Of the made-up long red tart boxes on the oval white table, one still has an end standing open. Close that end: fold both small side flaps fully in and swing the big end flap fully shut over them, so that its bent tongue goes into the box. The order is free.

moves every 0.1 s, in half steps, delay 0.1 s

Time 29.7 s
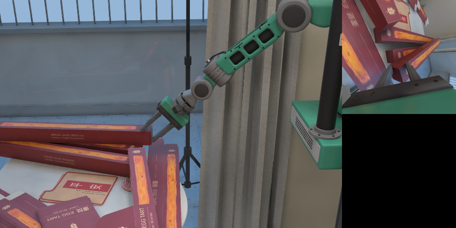C525 R477681605429569510431428510044e590569582

R497508500500500497490
hold
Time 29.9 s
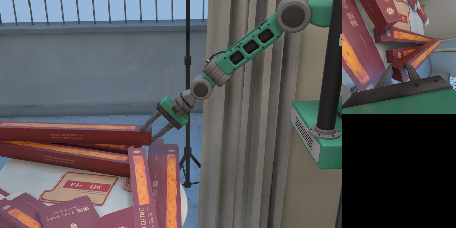C525 R476681606429570510431428510043e590569582

R502514499499500496508
hold
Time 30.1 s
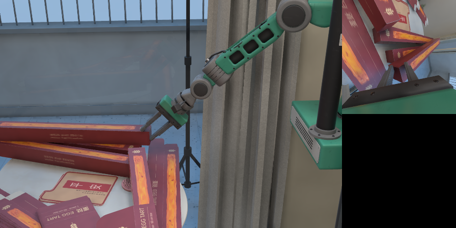C525 R476680606429569510431428509036e590569582

hold
R498502501500500500500
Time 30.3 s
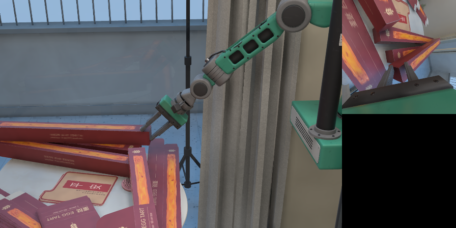C525 R476680605429570510431428510036e590569582

hold
R500496500
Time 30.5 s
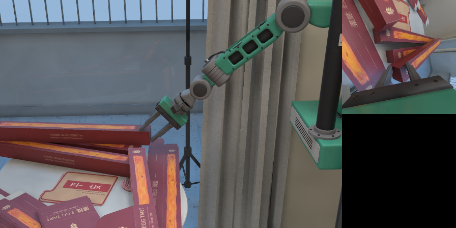C525 R476681605429570510431428510044e590569582

hold
hold
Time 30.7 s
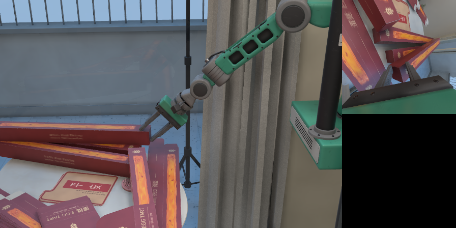C525 R476681606429570510431428510044e590569582

R503494500500500500515
R503486500500500500540
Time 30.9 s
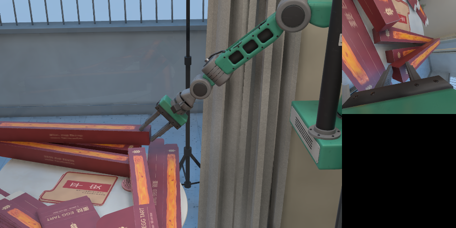C525 R476680605429570510431428510044e590569582

R513476500500500500540
R526472496500500500540
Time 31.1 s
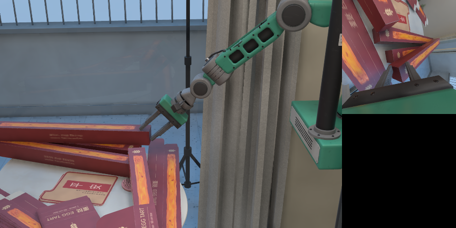C525 R476679605429570510431428510044e591568582

R544466494500500500540
R556460492500500500540
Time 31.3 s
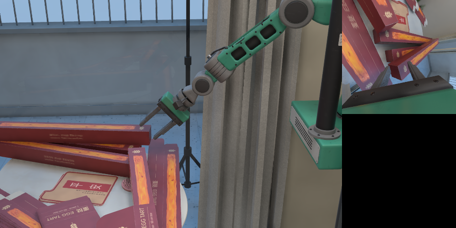C525 R477677605429570510431428510057e593565582

R566456491500500500540
R567460490
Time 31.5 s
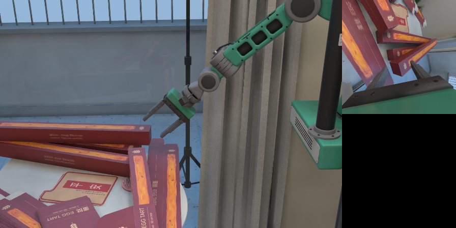C525 R484672604429569510431428510079e597560581

R556468492
R542478493
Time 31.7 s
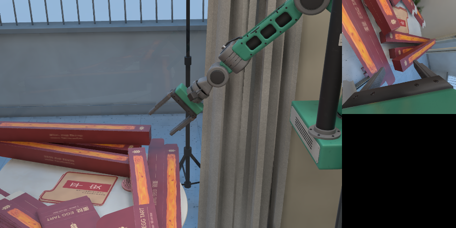C525 R489669604428569510432428510093e603555580

R523488496
hold
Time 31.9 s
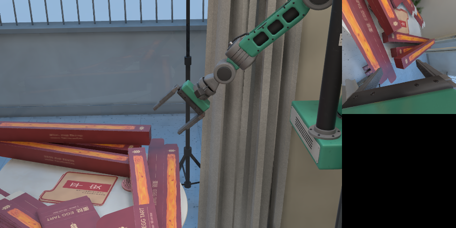C525 R495665603428569510432428510110e607552579

hold
hold
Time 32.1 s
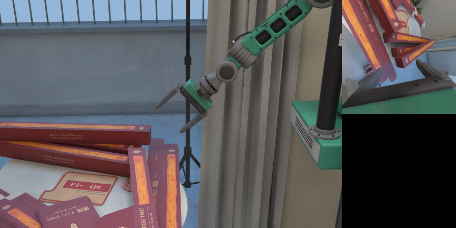C525 R496665603429569510431428510110e608551579

hold
hold
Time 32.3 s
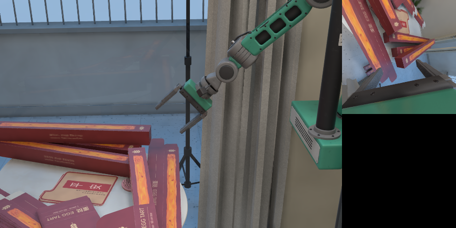C525 R496665603429569510431428510110e608551579

hold
hold
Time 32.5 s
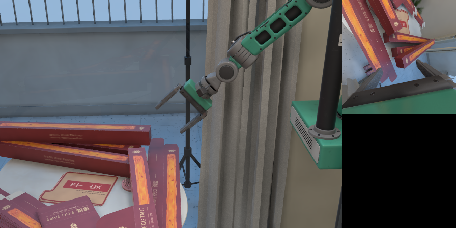C525 R496665603429569510431428510110e608551579

hold
hold
